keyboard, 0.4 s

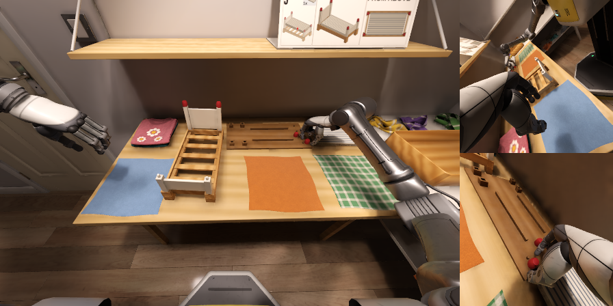R 366 470 553, 0 100 0, -51 0 86, 22, tips 14 24 134, 17 78 135, 7 47 80, -11 44 72. L -393 293 311, 0 99 14, -100 0 -1, 49, tips 13 -18 134, 25 -84 135, 6 -83 135, -11 -84 131. Base. Head 0 45. Camera 1276, 0 71 70, 100 0 0

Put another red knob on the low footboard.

R> s1 x10 thumb 0 7 -1 index 1 -8 -1 middle 0 0 -2 ring 0 1 -2 L> x1
